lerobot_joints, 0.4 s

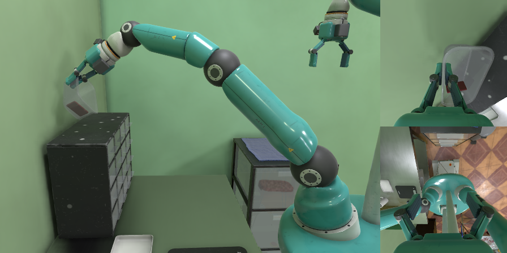R joints -57 24 59 -12 113 54, 302 35 508, 0 0 -100, 0 -100 0, 96. L joints 52 23 40 -39 54 -23, 328 837 454, 9 80 -60, 48 -56 -67, 5. Torso joints 556. Camera -507 580 540, 96 -12 -26, -12 -99 2
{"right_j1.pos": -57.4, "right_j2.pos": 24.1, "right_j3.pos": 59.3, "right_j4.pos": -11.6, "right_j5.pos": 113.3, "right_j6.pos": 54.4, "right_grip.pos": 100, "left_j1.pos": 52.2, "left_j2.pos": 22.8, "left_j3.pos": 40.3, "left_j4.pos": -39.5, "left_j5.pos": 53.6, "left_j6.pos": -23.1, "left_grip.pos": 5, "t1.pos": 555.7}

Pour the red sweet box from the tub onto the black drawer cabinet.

{"right_j1.pos": -57.4, "right_j2.pos": 24.1, "right_j3.pos": 59.3, "right_j4.pos": -11.6, "right_j5.pos": 113.3, "right_j6.pos": 54.4, "right_grip.pos": 100, "left_j1.pos": 50.3, "left_j2.pos": 22.0, "left_j3.pos": 45.7, "left_j4.pos": -48.6, "left_j5.pos": 50.7, "left_j6.pos": -19.5, "left_grip.pos": 0, "t1.pos": 555.7}
